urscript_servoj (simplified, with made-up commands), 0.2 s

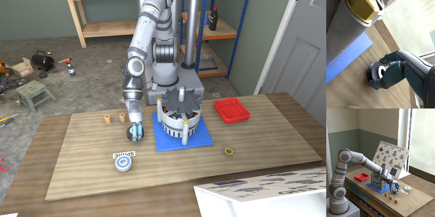R joints 9 8 -18 120 45 19 -68, 472 -163 33, 4 -14 -99, 100 0 4, 44, tips 13 10 104, 20 66 106, 5 67 105. Torso joints 404. Base. Camera 913 -127 527, -74 10 -67, 14 99 -1
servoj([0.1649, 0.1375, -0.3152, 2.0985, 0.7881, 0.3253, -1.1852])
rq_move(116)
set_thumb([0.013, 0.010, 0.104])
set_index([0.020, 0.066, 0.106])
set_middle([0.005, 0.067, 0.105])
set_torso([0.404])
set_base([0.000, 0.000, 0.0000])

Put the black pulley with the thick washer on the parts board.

servoj([0.1706, 0.1415, -0.3087, 2.1028, 0.8075, 0.3185, -1.2049])
rq_move(119)
set_thumb([0.013, 0.009, 0.104])
set_base([0.000, 0.000, -0.0005])
